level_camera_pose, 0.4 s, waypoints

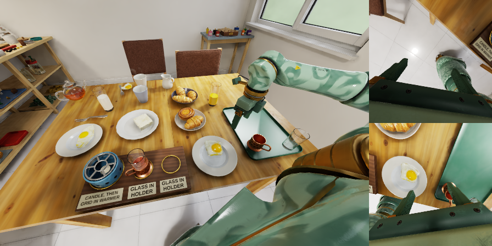R 229 358 352, -1 100 0, 76 1 65, 82. L -476 329 -90, 0 100 0, 83 0 55, 110. Base. Head -34 47. Camera 518, 0 73 68, 100 0 0
R557590338499600500576501565082 L381582228500600500583500555110 B500500500 E500500

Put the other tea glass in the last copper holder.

R596590336500600500576500564082
